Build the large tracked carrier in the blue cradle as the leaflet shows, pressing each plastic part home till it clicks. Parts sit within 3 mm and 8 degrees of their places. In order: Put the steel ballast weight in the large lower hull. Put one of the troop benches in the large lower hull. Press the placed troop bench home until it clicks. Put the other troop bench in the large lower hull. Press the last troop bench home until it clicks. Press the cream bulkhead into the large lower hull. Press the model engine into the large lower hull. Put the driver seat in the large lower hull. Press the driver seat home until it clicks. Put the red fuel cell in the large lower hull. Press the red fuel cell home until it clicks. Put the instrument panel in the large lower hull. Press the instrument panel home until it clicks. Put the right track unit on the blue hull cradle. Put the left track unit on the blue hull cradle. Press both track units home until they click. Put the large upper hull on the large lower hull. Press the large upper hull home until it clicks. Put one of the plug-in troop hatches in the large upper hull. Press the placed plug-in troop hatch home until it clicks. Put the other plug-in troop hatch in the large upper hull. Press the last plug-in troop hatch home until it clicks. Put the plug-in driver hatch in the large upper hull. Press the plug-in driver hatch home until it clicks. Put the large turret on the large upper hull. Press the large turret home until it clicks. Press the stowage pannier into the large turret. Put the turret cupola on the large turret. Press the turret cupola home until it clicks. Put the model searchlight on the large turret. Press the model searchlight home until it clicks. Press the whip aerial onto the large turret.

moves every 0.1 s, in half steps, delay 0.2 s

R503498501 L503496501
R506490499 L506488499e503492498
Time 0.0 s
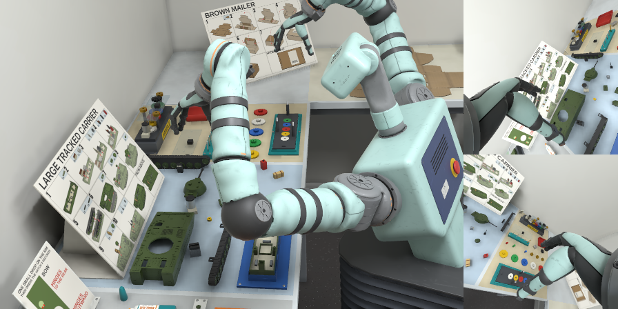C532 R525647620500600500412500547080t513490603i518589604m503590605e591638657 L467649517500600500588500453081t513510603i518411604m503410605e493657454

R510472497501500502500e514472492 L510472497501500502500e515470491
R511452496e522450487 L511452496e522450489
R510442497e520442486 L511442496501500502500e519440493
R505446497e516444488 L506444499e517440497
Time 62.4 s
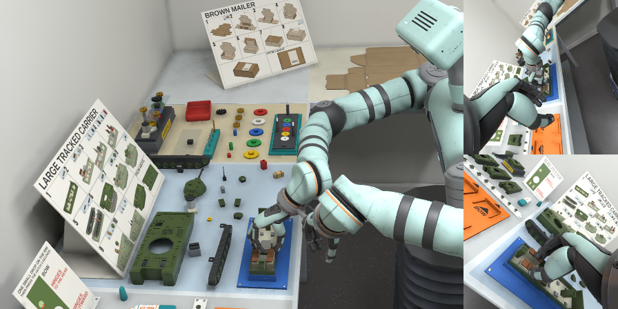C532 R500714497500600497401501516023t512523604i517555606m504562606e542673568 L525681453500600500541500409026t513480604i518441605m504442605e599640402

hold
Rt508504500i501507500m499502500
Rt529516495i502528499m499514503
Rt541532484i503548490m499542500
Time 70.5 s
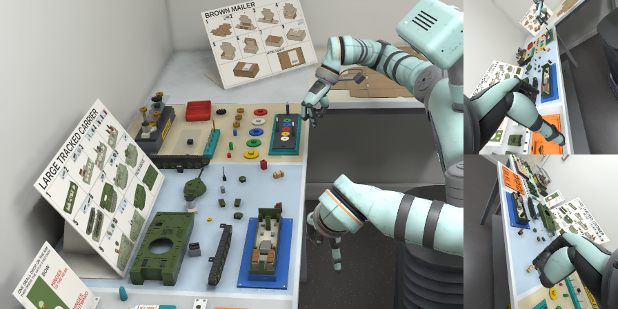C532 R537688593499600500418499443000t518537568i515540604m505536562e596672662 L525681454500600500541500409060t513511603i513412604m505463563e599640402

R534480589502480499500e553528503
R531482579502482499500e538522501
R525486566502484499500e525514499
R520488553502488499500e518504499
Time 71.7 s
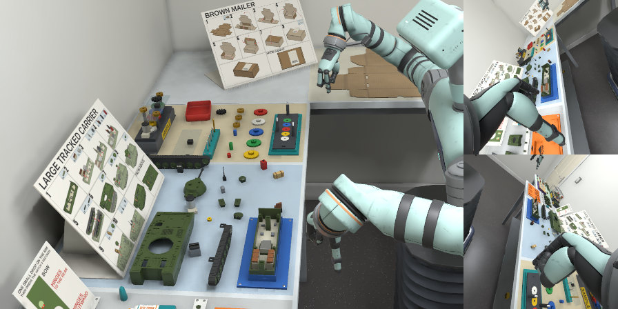C532 R549681627500600500436500423000t518537568i515540604m505536562e618681665 L525681454500600500541500409060t513511603i513412604m505463563e599640402

hold
R502498499
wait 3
B503499495
B510496485
B518493472
B526490460
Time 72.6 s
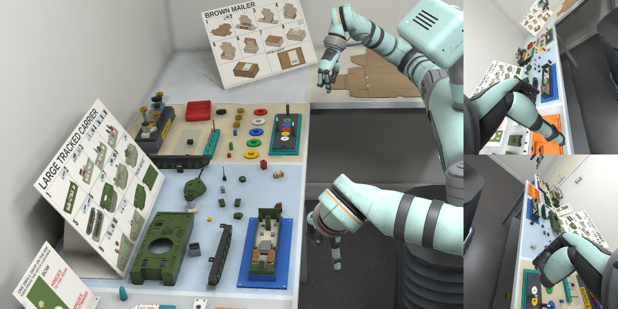C532 R550681627500600500435500424000t518537568i515540604m505536562e618681665 L525681454500600500541500409060t513511603i513412604m505463563e598640402

B533487449
B539484441
B543482434
B545480428
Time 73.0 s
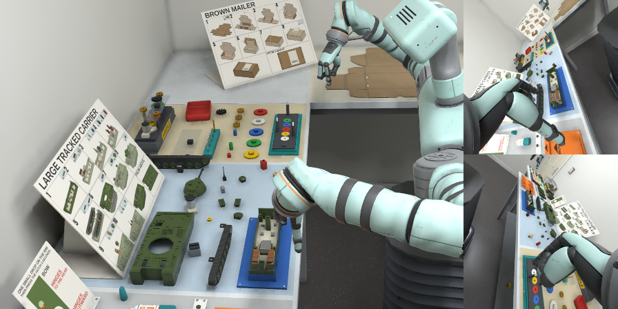C532 R552681642500600500427500432000t518537568i515540604m505536562e624681672 L507681473500600500530500405060t513511603i513412604m505463563e573640413

B547480425
B548480425
B547480427
B544481432
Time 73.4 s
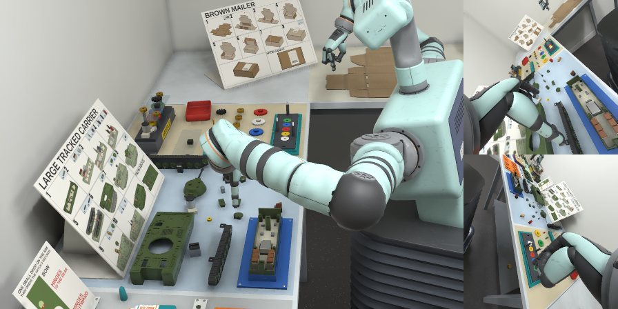C532 R560681669500600500414500449000t518537568i515540604m505536562e637681682 L480681513500600500509500400060t513511603i513412604m505463563e532640440

B540483438
B534485446
B528488455
B521492467
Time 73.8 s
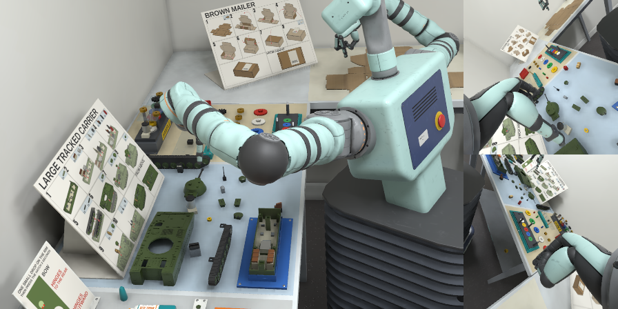C532 R573682693500600500405500468000t518537568i515540604m505536562e652681689 L462681558500600500488500401060t513511603i513412604m505463563e499640475

B514495479
hold
hold
hold
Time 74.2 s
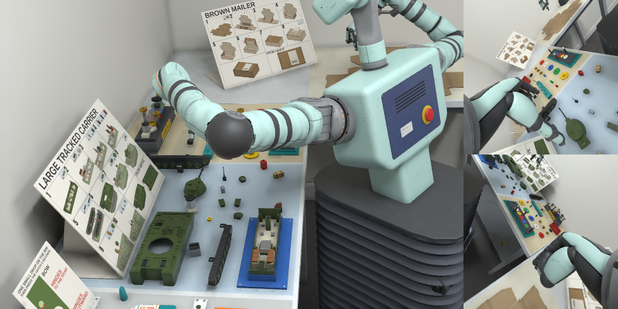C532 R583682704500600500402500478000t518537568i515540604m505536562e660681692 L458681582500600500477500403060t513511603i513412604m505463563e485640495

hold
hold
hold
hold
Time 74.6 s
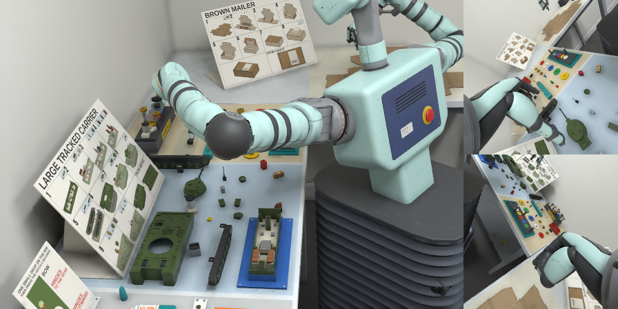C532 R583681703500600500402500479000t518537568i515540604m505536562e660681692 L458681581500600500477500403060t513511603i513412604m505463563e484640495

hold
hold
hold
hold
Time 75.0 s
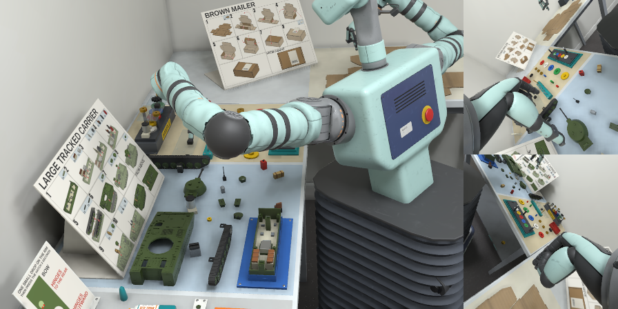C532 R583682704500600500402500479000t518537568i515540604m505536562e660681692 L458681582500600500477500403060t513511603i513412604m505463563e484640495

hold
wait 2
L491502508500494500500
L478508518500488500500t500498501i500503501
L464514529500482500500t500492501i500508501
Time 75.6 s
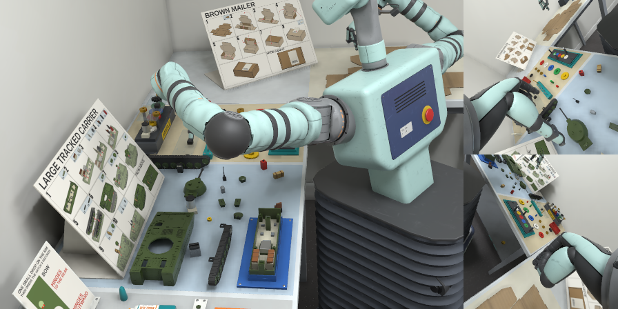C532 R583681704500600500402500479000t518537568i515540604m505536562e660681692 L458681581500600500477500403060t513511603i513412604m505463563e484640495

L449518540500478500500t500489501i500512501
L438522548501472502500t500488501i500511500
L432524554501466502500
L430526558501464502500t500494499i500500499
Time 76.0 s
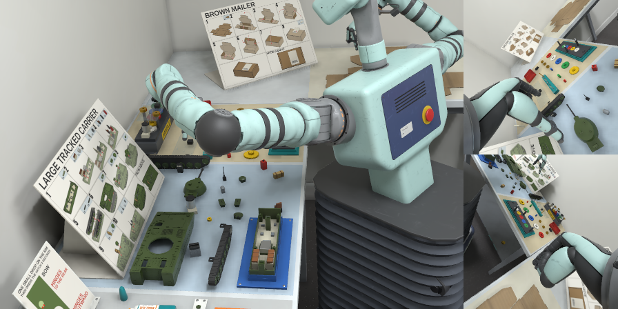C532 R583681704500600500402500479000t518537568i515540604m505536562e660681692 L450684588501600500490500401051t513505604i513420606m505463563e478640500

L429526556501466502500t500497498i500502500
L429526556501466502500t499500500i500507500m500500499
L427526557499464503500t501481499i502526496m500500498
L427526557499464503500t500499500i500501500m500501500
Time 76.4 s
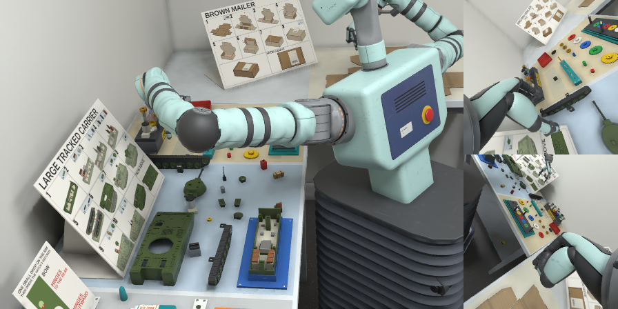C532 R583682704500600500402500479000t518537568i515540604m505536562e660681692 L434690600501600500515500401038t513495605i513426605m505463563e467644512

L428526559502464503500t500501499i500493500m500500501e466518572
L430526558502464503500i499487501m500500501e469516577
L429526556500466504500e474518581
L427528557499466503500t500501500
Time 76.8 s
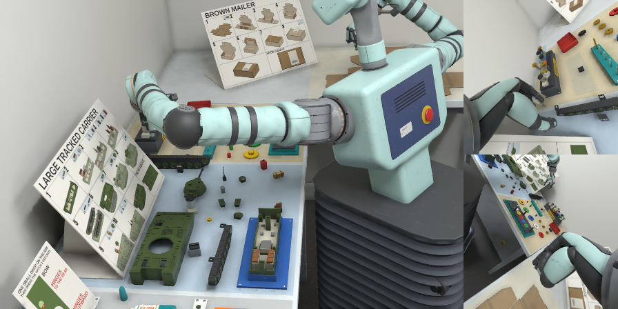C532 R582681704500600500402500479000t518537568i515540604m505536562e660681692 L418697613501600500540499409028t513489605i513434605m505464562e459649526

L427526557501466502500
L434528553502466503500
L443530545500470504500
L459532533499478503500
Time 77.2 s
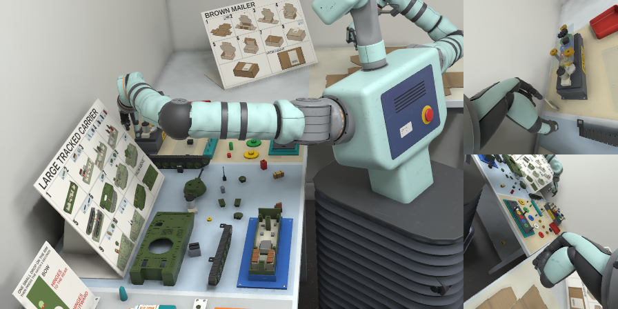C532 R582682704500600500402500479000t518537568i515540604m505536562e660681692 L402704626502600500562499422034t513493604i513429605m505463563e454654545

L475536520501486502500
L486532508
L496524500
L502512499
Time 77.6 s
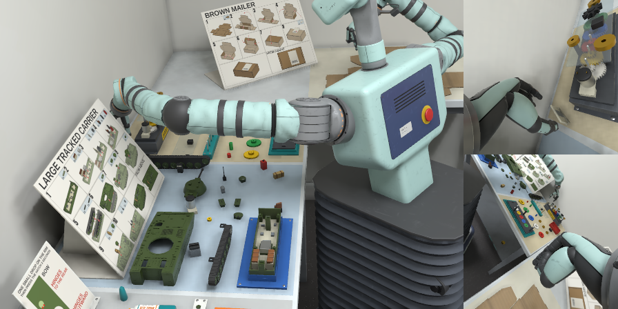C532 R583682704500600500402500479000t518537568i515540604m505536562e660681692 L392712634501600500574499433034t513493604i513429605m505463563e453660559

L503506498
hold
L501498497
hold
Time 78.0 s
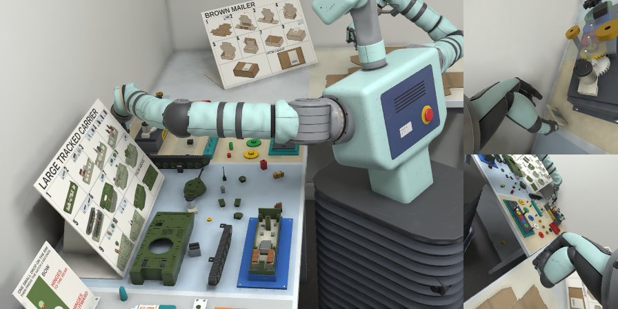C532 R583681704500600500402500479000t518537568i515540604m505536562e660681692 L391716635500600500575500434034t513493604i513429605m505463563e453662560

hold
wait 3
L502504496
L503514493
L503518493500498500500
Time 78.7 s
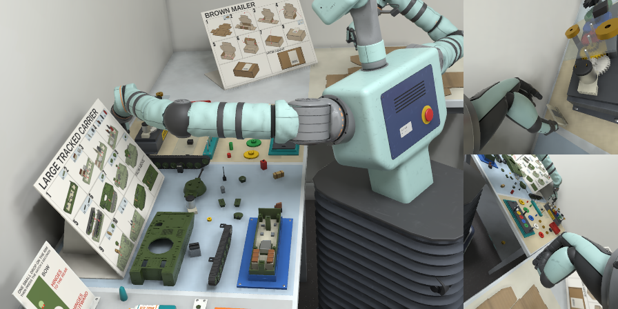C532 R583682704500600500402500479000t518537568i515540604m505536562e660681692 L391716634500600500575500434034t513493604i513429605m505463563e453662560

L501516495
L501514497
L502510499
L503506498
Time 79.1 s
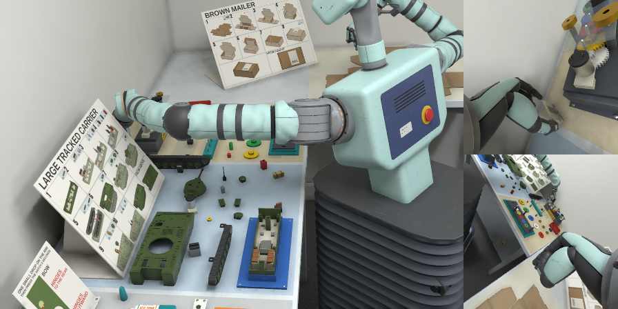C532 R583682704500600500402500479000t518537568i515540604m505536562e660681692 L391720634500600500575500434034t513493604i513429605m505463563e453664560

L503504498
hold
hold
Lt500497500i500503500
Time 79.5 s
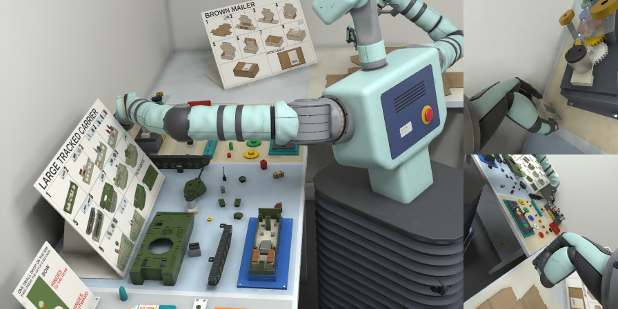C532 R583682704500600500402500479000t518537568i515540604m505536562e660681692 L391723634500600500575500434034t513493604i513429605m505463563e453665560

Lt500495500i500505500
Lt500495500i500505500
Lt500495500i500505500
Lt500496500i500505500
Lt500499500i500502500
Lt500494499i500506499m500500498
Lt500490499i501510499m500500497
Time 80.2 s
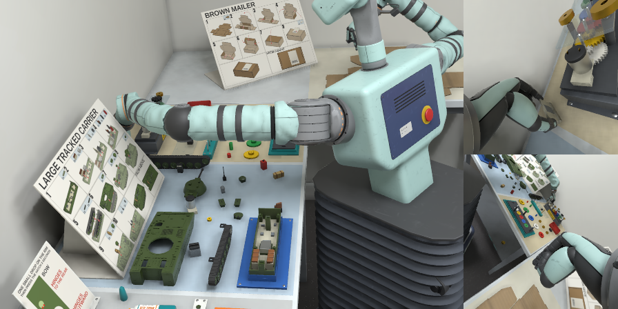C532 R583682704500600500402500479000t518537568i515540604m505536562e660681692 L391723634500600500575500434027t513489605i512435605m505463562e453665560

Lt500489499
Lt501488498i502512498m500500497
Li501512498
Lm500500497
hold
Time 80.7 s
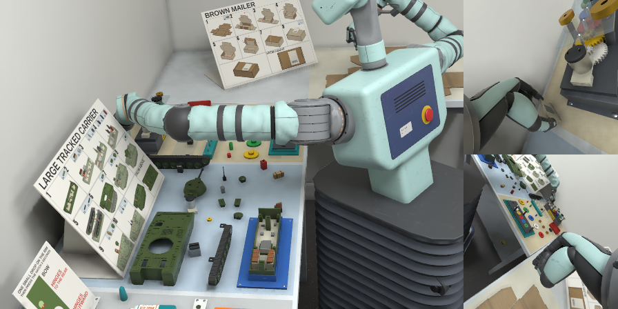C532 R583682704500600500402500479000t518537568i515540604m505536562e660681692 L391723634500600500575500434025t512487604i513435605m505463559e453665560

L501494497
L501482497m500500498
L503464498
L503444498
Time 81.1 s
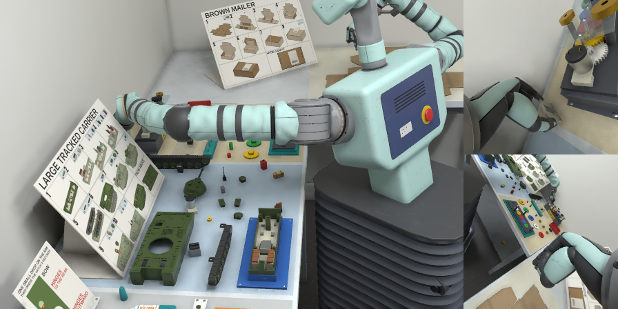C532 R583682704500600500402500479000t518537568i515540604m505536562e660681692 L391723634500600500575500434025t513487604i512436605m505463557e453665560

L508428498501504502500m500500498
L530424496500520500500e501466478
L553430494500538500500e499466468
L569454494500550500500m500499499
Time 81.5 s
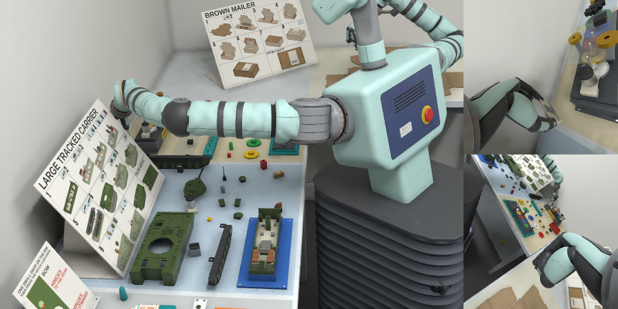C532 R583682704500600500402500478000t518537568i515540604m505536562e660681692 L393710634500600500573500432025t513487604i512436605m505463554e453660558

L579480495500556500500
L582496493499560498500
L580498494499558498500
L571498495501552497500
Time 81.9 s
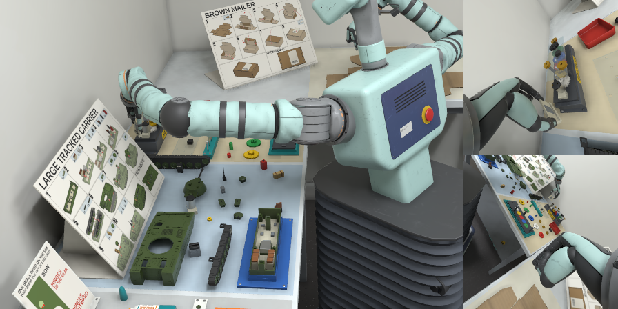C532 R583682704500600500402500478000t518537568i515540604m505536562e660681692 L408702633499600500543501410026t513487604i512436605m505462553e453655549

L562498496501546497500
L546498496499534498500
L530500496500522500500
L517500497502512499500
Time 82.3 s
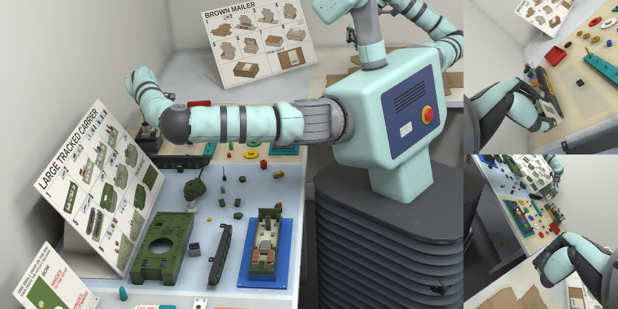C532 R583682704500600500402500478000t518537568i515540604m505536562e660681692 L422702632499600500507500400026t513487604i512436605m505462553e454657543

hold
L502496499499500498500
hold
hold
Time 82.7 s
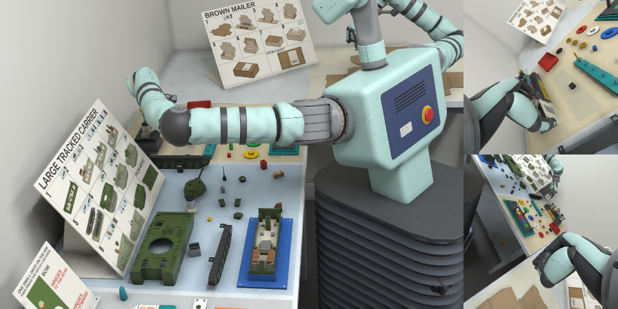C532 R583682704500600500402500478000t518537568i515540604m505536562e660681692 L425702632499600500500500400026t513487604i512436605m505462553e454658542

hold
L501498497 B496500507
B490499518
B483499531
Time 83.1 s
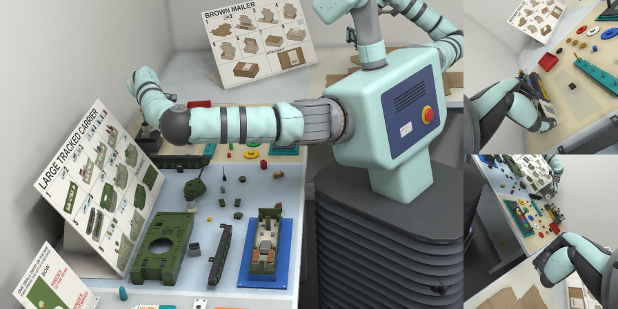C532 R583682704500600500402500478000t518537568i515540604m505536562e660681692 L425702632500600500500500400026t513487604i512436605m505462553e454658542

B476499542
B470498552
B465497561
Lt500488498 B462496568
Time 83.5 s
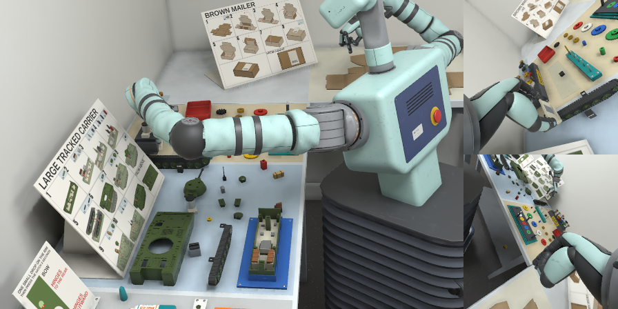C532 R575682697500600500405500468000t518537568i515540604m505536562e655681693 L426702609500600500511500401026t513487604i512436605m505462553e462657526

B459496573
B458496575
B458496575
B460496571
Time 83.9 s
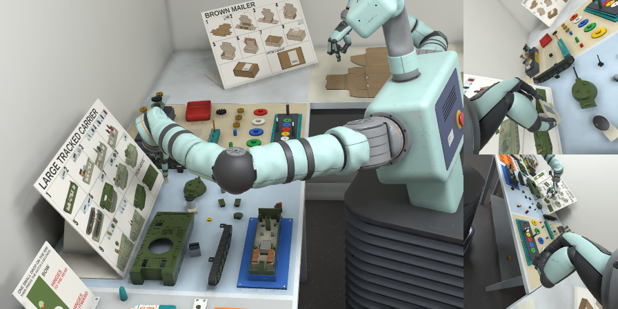C532 R563682680500600500414500449000t518537568i515540604m505536562e642681694 L436702563500600500531500405025t512487604i512436605m505462553e487658491

B462496567
B466497560
B472498551
B478498540
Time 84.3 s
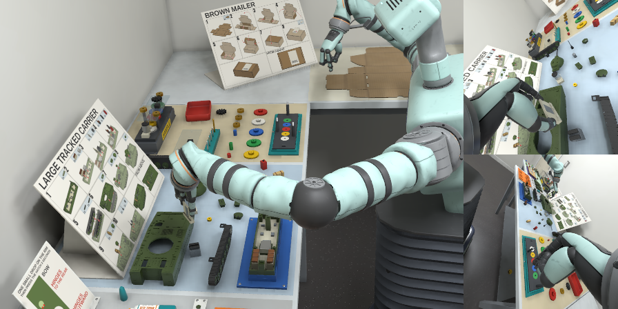C532 R556681664500600500425500433000t518537568i515540604m505536562e629681692 L453702524500600500549500413025t512487604i512436605m505462553e522658460

B484499528
B491500516
hold
hold
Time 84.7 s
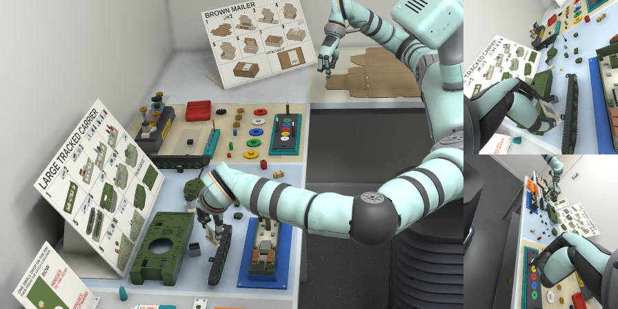C532 R552681652500600500435500424000t518537568i515540604m505536562e621680689 L470702500500600500560500420025t512487604i512436605m505462553e545658446

hold
hold
hold
hold
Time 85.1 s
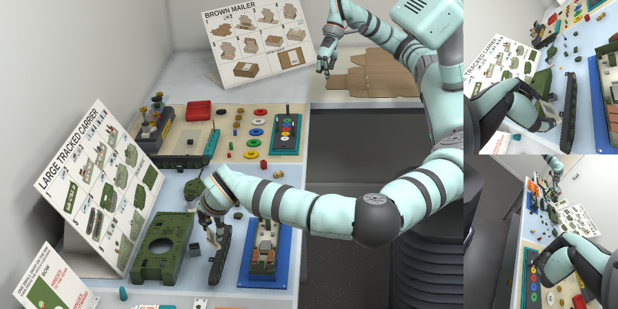C532 R551682652500600500435500424000t518537568i515540604m505536562e621681689 L469702499500600500561500420025t512487604i512436605m505462553e547658445

hold
hold
hold
hold
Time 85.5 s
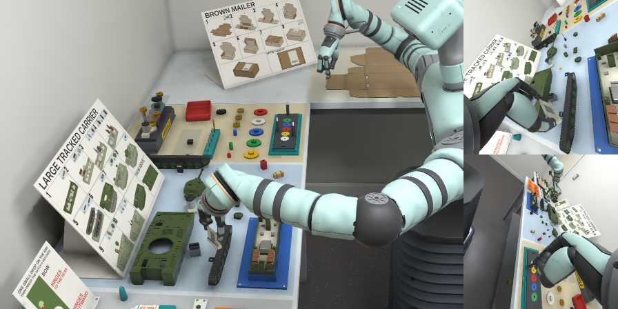C532 R552682652500600500435500424000t518537568i515540604m505536562e621681689 L470702499500600500560500420025t512487604i512436605m505462553e547658445

hold
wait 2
L512496505500492500500
L523496512500484500500
L537496520500474500500
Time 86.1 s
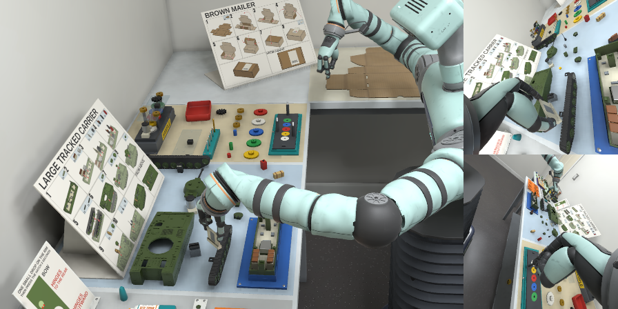C532 R552682652500600500435500424000t518537568i515540604m505536562e621681689 L470702500500600500561500421025t512487604i512436605m505462553e547658445

L549496527500464500500
L557498534500458500500
L564498537502452499500
L565498538502448499500
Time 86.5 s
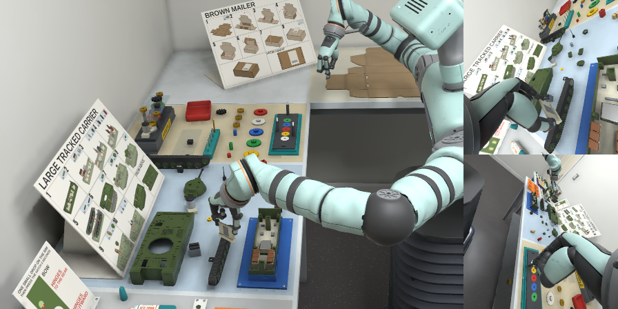C532 R552681652500600500435500424000t518537568i515540604m505536562e621681689 L479702504500600499577500437025t512487604i512436605m505462553e551654442

L565502538500448500500
L561508536500452500500
L554514533502458499500
L537526522502470499500
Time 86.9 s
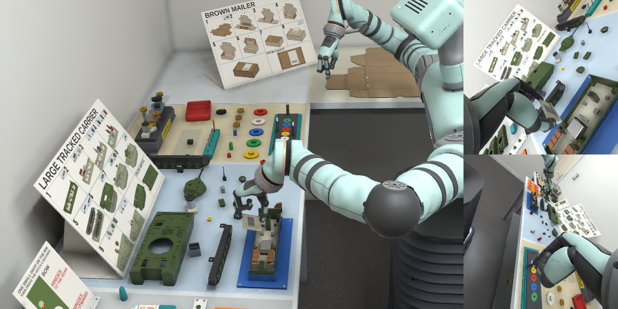C532 R552682652500600500435500424000t518537568i515540604m505536562e621681689 L493703513499600499595500470025t512487604i512436605m505462553e553649441

L519534512502484499500
L508532502
L503524498500498500500
L502512499
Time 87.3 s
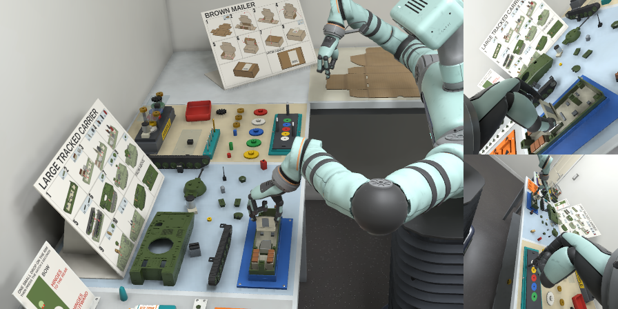C532 R552682652500600500435500424000t518537568i515540604m505536562e621681689 L499709518500600500599500488025t512487604i512436605m505462553e549651445

L502504499
L502500499
hold
hold
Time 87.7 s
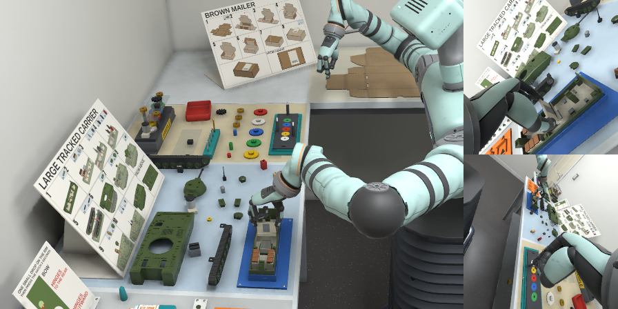C532 R552682652500600500435500424000t518537568i515540604m505536562e621681689 L499712517499600500599500489025t512487604i512436605m505462553e548653445

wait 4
L501504497502500499500
L499512498504502500500
L500516500
L502516499
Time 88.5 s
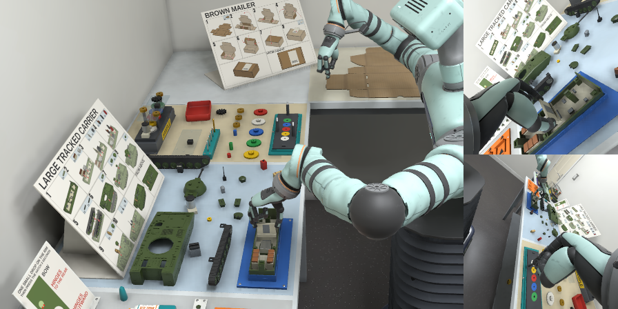C532 R552682652500600500435500424000t518537568i515540604m505536562e621681689 L499714517500600501599500488025t512487604i512436605m505462553e548653445

L502512499
L502506499
L503504498
L503502498
